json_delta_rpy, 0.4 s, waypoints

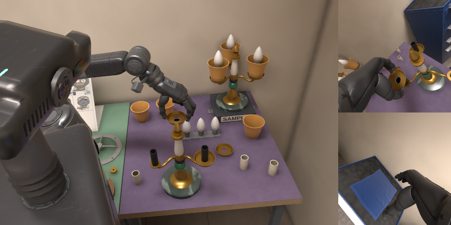R 338 -518 510, 0 0 -100, 100 0 0, 96, tips 15 -12 123, 21 106 124, 4 106 125, -13 107 122, -28 104 102. L 329 354 232, 0 0 -100, -87 50 0, 60, tips 15 -8 124, 23 -83 125, 6 -83 125, -10 -43 56, -22 -42 50. Base. Camera 91 -308 811, 24 74 -62, 93 -37 -8

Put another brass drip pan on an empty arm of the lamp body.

{"right": {"position": {"x": 0.5, "y": 0.6, "z": 0.1}, "rotation": {"roll": 0.0, "pitch": 0.3, "yaw": 0.0}}, "left": {"position": {"x": 0.3, "y": 0.1, "z": -11.3}, "rotation": {"roll": 0.0, "pitch": 0.1, "yaw": 0.8}, "grip": 0.47, "thumb": {"thumb_x": 0.1, "thumb_y": -7.9, "thumb_z": -0.3}, "index": {"index_x": -0.4, "index_y": 2.4, "index_z": 0.4}, "middle": {"middle_x": 0.1, "middle_y": 4.1, "middle_z": -0.7}, "ring": {"ring_x": -0.3, "ring_y": 0.6, "ring_z": 0.2}, "little": {"little_x": 0.6, "little_y": 0.4, "little_z": 0.3}}, "base": {"forward": 0.1, "left": 0.0, "turn_left": 0.0}}
